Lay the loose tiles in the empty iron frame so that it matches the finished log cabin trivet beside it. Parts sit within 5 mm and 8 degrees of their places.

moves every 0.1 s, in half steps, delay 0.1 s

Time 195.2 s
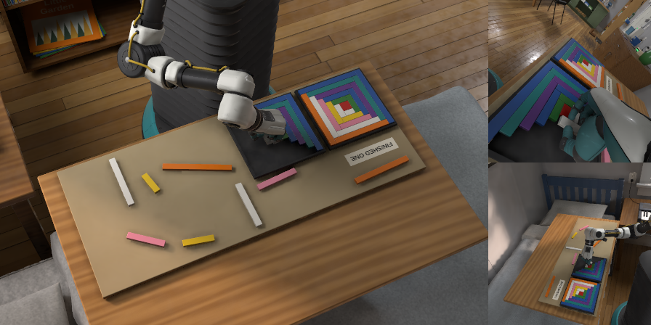C560 R533883495500600501590500543005t518532607i518559608m507545563r490543556l478542551e451848530

R501506504
R504502507
Rt500504498i501494497
R505498505t500501499i500498499
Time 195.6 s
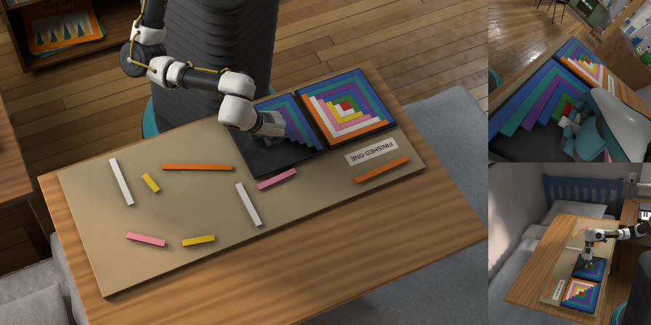C560 R533885495500600500590500543005t518532607i518559608m507545563r490543556l478542551e452849531

Rt500499500i500501500
R501498502t500496501i500504500
Rt500494501i499506500
Rt500496500i499508500m500499505r500498504l501498504
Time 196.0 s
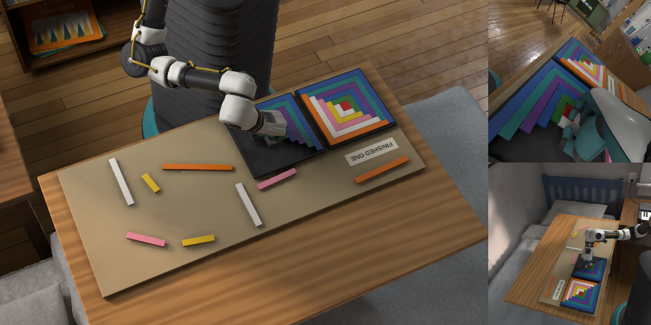C560 R534885496500600500590500543007t518531607i518560608m507545563r490543556l478542551e452850531

Rt500499499i499507500m500498507r500499503l500499503
Rm500499507r500498506l501498505
Rm500500506r500499504l500500503
Rr500500504l500500503
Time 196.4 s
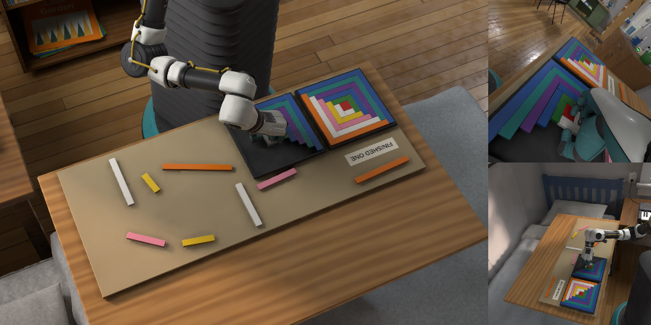C560 R534885496500600500590500543013t518527607i517569608m507543570r490542560l478540555e452850531

Rm500501503r500500502l500500502
Ri500499500r500500502
Rl501500501
Rr500500502l501500501
R500492500i500499500r500499501
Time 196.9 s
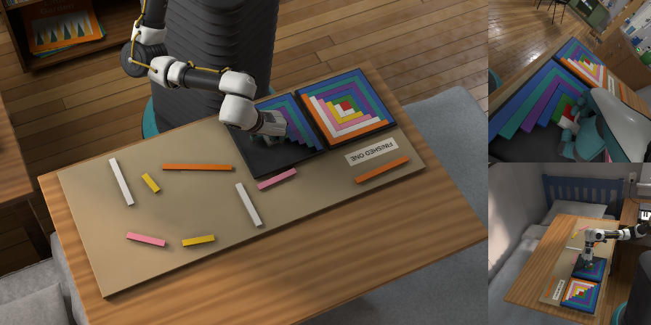C560 R534885496500600500590500543014t518527607i517568607m507544574r490541565l478540558e452850531

R499484498i500498500r500499501l500499501
R492474483498496500500
R481468460498492500500
R461470432500486500500
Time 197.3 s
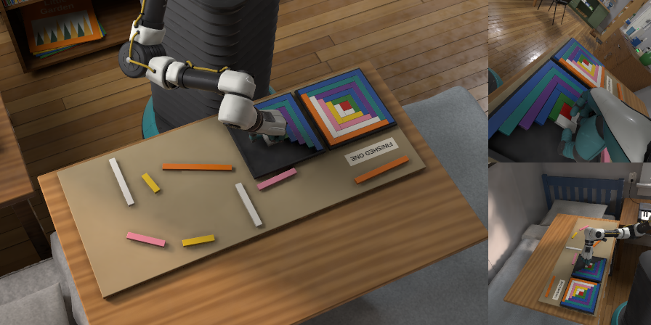C560 R533883494500600500590500544013t518528607i517567608m507544574r490540566l478539559e451848530

R438476412500482500500
R412484406500480500500
R396490414500480500500
R384494427500484500500
